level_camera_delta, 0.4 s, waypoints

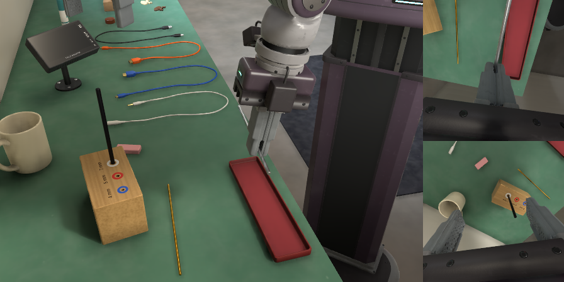R -176 207 627, 0 100 0, 86 0 -52, 94. L 59 364 495, -19 98 -7, 97 19 13, 4. Camera 515, -1 58 81, 100 2 0

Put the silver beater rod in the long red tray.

R500500500500500500500 L532563496510486479496
